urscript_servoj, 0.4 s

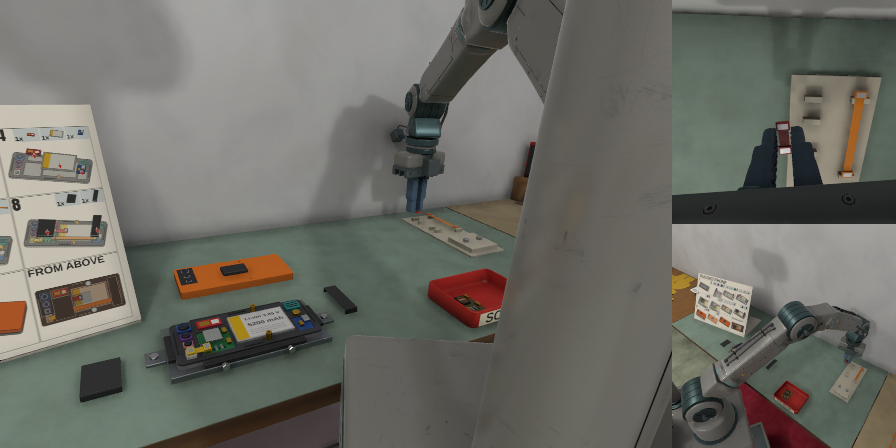R joints -2 54 7 68 -7 58 -26, 702 68 52, 0 -1 -100, 59 -81 0, 12. Torso joints 482. Base. Camera -197 232 325, 94 1 -34, 3 -100 5
servoj([-0.0432, 0.9449, 0.1207, 1.1899, -0.1238, 1.0177, -0.4454])
rq_move(228)
set_torso([0.482])
set_base([0.000, 0.000, 0.0000])

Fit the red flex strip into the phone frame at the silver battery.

servoj([-0.0966, 0.7254, 0.2054, 1.5931, -0.1894, 0.8546, -0.5936])
rq_move(239)
set_base([0.000, 0.000, -0.0001])
